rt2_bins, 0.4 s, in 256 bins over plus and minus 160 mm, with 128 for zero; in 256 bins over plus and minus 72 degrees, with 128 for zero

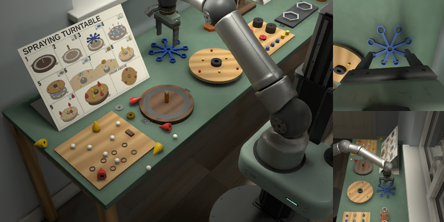R -129 -649 79, 0 0 -100, -12 -99 0, 92. Camera 882 282 978, -53 -49 -69, -68 73 1

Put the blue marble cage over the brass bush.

0 123 126 109 128 128 124 41
